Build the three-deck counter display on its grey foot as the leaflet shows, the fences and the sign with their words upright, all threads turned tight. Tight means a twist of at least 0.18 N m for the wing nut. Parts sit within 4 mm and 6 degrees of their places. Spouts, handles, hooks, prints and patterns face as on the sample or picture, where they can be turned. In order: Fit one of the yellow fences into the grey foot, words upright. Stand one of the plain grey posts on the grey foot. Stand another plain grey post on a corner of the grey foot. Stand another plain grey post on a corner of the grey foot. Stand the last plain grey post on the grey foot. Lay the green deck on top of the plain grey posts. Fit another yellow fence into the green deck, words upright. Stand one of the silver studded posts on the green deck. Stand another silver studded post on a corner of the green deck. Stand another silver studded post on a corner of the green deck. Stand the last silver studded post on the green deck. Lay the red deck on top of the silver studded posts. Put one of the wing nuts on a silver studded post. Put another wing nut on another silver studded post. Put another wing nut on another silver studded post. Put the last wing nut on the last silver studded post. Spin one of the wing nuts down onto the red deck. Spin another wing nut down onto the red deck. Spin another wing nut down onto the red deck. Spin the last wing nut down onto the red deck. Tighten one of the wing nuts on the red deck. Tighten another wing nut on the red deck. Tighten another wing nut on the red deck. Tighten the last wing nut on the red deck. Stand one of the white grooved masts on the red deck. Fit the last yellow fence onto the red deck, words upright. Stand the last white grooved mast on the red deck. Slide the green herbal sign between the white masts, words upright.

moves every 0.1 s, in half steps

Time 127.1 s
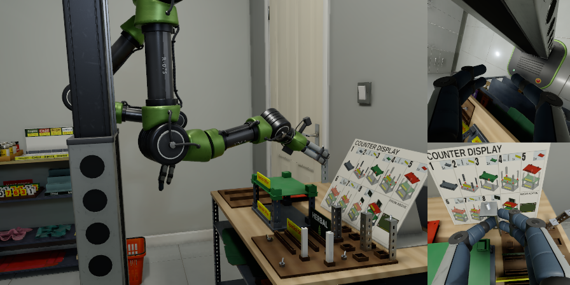C508 R584552541582555514517499402000t500491644i512506646m488506646e467527471 L454574560490574433463559571040t500529646i512472646m488472647e384498573

R450500559
R473526530
R492530509
R497520500
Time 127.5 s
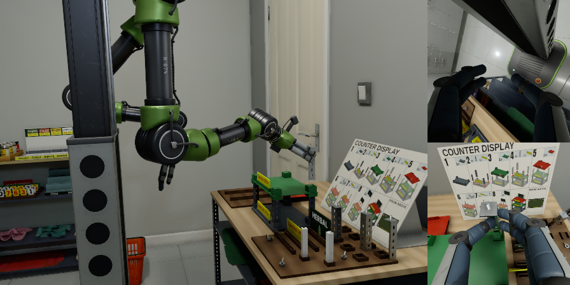C508 R577554548582555514517499402000t500491644i512506646m488506646e466527470 L454574560490574433463559571040t500529646i512472646m488472647e384498573

hold
hold
hold
R500500500500498500500
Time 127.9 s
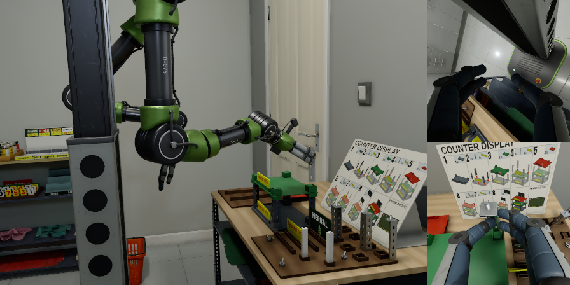C508 R577555548582555515518500402000t500491644i512506646m488506646e466527470 L454574560490574433463559571040t500529646i512472646m488472647e384498573

R502504499503496500500i500491496m500491496
R503508497503492500500
R503512497504490499500
R503512497
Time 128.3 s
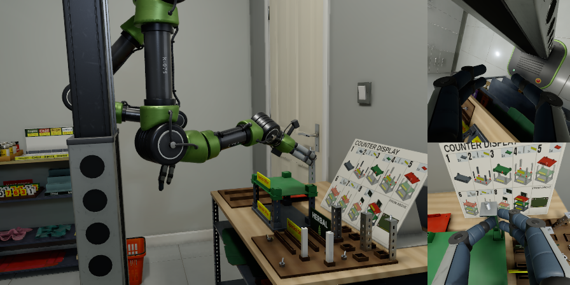C508 R578556548582554519522501402000t500491644i512506646m488506646e466527470 L454574560490574433463559571040t500529646i512472646m488472647e384498573

R502512499
R502510499502498499500
R500512500
R500514500
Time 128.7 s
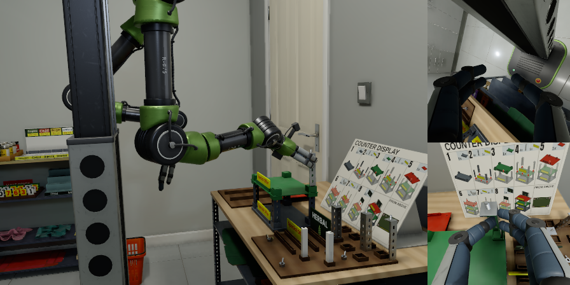C508 R578558548582554520523502403000t500491644i512506646m488506646e466527470 L454574560490574433463559571040t500529646i512472646m488472647e384498573

R499514498
R499516498
R500498500
R500498500
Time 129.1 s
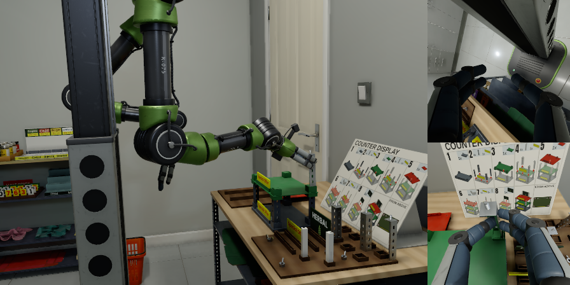C508 R578559548582553521523502403000t500491644i512506646m488506646e466527470 L454574560491574433463559571040t500529646i512472646m488472647e384498573

hold
hold
hold
hold
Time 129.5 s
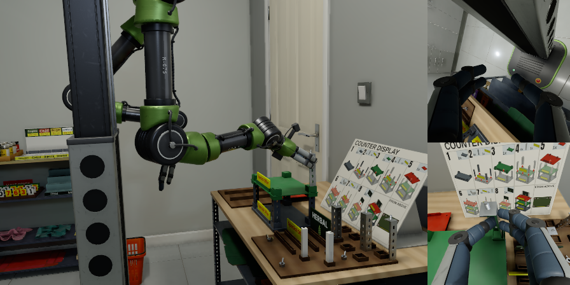C508 R578559548582554521523502403000t500491644i512506646m488506646e466527470 L454574560490574433463559571040t500529646i512472646m488472647e384498573

R499492498
R499488498
R500486500
hold
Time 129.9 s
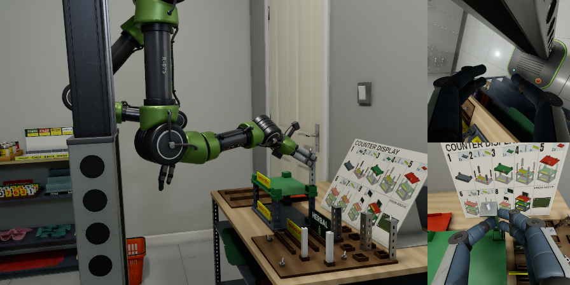C508 R578557548582554521523502403000t500491644i512506646m488506646e466527470 L454574560490574433463559571040t500529646i512472646m488472647e384498573

hold
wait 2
R499498498498500501500
R499498498497502503500
R500500497
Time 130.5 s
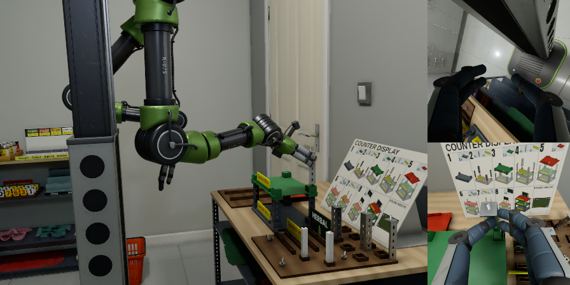C508 R578557548581554520523501403000t500491644i512506646m488506646e466527470 L454574560490574433463559571040t500529646i512472646m488472647e384498573

R499506498
R499510498
R499512498
R500512500
